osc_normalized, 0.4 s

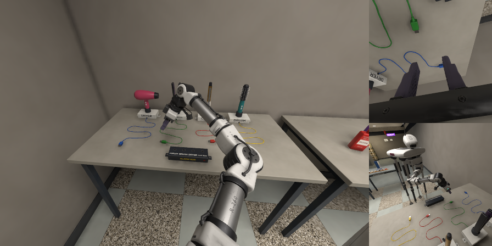R 834 -161 156, 26 44 -86, -86 50 0, 40. Base. Camera 252 -35 551, 77 -32 -55, -39 -92 0

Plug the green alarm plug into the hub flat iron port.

[0.105, -0.089, -0.411, 0.112, -0.069, -0.234, 0.27, 0.000, 0.000, 0.000]
